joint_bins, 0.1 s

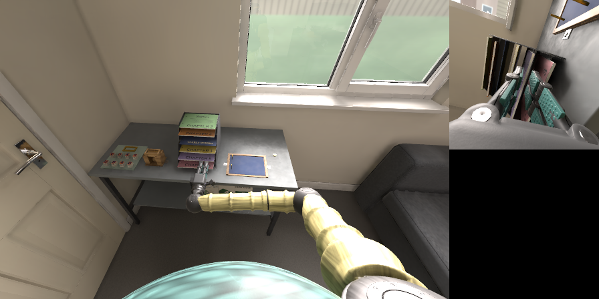R joints 47 26 93 99 140 -91 9, 793 -27 75, 96 -27 0, 0 0 -100, 16. Torso joints 694. Base. Head -11 43. Camera 131 -17 808, 72 -14 -68, -19 -98 0

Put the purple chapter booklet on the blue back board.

128 128 128 127 128 128 128 35 128 128 128 128 128 128
